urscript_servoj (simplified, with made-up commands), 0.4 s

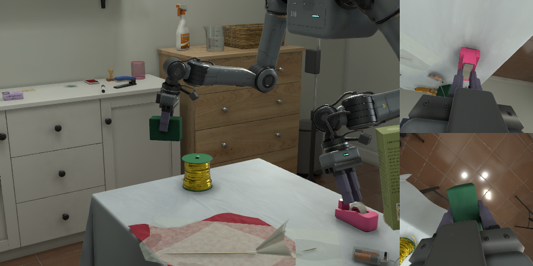R joints 4 6 -7 101 6 -96 30, 482 -261 845, 15 -9 -98, -49 -87 0, 52. L joints -34 18 19 120 -48 -95 -37, 207 457 811, -9 47 -88, -98 -20 0, 18. Torso joints 481. Base. Camera 978 1461 1333, -33 -90 -28, -94 34 -1
right: servoj([0.0712, 0.1109, -0.1180, 1.7653, 0.1121, -1.6803, 0.5247])
right: rq_move(113)
left: servoj([-0.5883, 0.3158, 0.3315, 2.0969, -0.8437, -1.6509, -0.6543])
left: rq_move(207)
set_torso([0.481])
set_base([0.000, 0.000, 0.0000])

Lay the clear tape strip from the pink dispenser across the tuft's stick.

right: servoj([0.0728, 0.1107, -0.1182, 1.7642, 0.1121, -1.6804, 0.5249])
right: rq_move(120)
left: servoj([-0.5277, 0.1628, 0.4535, 2.1952, -0.8456, -1.7641, -0.8686])
left: rq_move(218)
set_base([0.000, 0.000, -0.0001])
